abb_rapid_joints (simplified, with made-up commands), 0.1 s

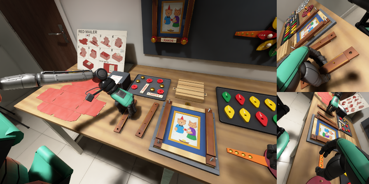R joints 100 83 -96 124 114 -59 -48, 386 -212 120, 0 0 -100, 17 99 0, 35, tips 15 22 124, 24 72 125, 7 72 125, -10 40 66, -21 39 60. L joints 98 82 -111 106 123 -54 -77, 409 302 16, 0 0 -100, -14 99 0, 25, tips 15 -25 125, 24 -64 126, 6 -64 126, -10 -40 66, -22 -39 59. Torso joints 225. Base. Head 30 35. Camera 140 44 481, 62 41 -67, 49 -87 -7
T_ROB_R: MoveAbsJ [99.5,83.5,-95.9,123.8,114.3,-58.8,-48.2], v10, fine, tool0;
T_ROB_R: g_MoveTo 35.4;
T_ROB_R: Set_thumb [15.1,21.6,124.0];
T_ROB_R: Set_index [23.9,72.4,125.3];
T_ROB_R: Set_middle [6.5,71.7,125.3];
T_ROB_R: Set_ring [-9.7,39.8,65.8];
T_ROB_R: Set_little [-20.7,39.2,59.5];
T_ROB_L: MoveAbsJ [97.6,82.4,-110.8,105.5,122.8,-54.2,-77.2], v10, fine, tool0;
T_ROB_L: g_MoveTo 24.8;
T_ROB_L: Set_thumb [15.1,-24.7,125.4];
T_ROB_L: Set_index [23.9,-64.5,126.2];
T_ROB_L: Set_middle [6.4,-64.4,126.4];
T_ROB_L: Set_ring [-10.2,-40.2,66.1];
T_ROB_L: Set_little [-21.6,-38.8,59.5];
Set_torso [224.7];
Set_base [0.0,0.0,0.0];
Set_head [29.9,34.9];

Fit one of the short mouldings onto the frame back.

T_ROB_R: MoveAbsJ [99.5,83.4,-95.9,123.8,114.3,-58.8,-48.1], v10, fine, tool0;
T_ROB_R: Set_thumb [15.2,21.1,124.5];
T_ROB_R: Set_index [23.8,72.1,125.0];
T_ROB_R: Set_middle [6.4,71.1,124.9];
T_ROB_R: Set_ring [-9.8,39.8,66.3];
T_ROB_R: Set_little [-21.2,38.7,59.9];
T_ROB_L: MoveAbsJ [97.5,82.4,-110.9,105.4,122.9,-54.1,-77.4], v10, fine, tool0;
T_ROB_L: g_MoveTo 8.6;
T_ROB_L: Set_thumb [16.1,-43.7,119.4];
T_ROB_L: Set_index [22.9,-57.5,123.2];
T_ROB_L: Set_middle [6.4,-57.5,122.4];
T_ROB_L: Set_ring [-10.2,-40.2,63.1];
T_ROB_L: Set_little [-20.6,-39.8,57.5];
Set_base [0.0,0.1,0.0];
Set_head [29.9,34.8];
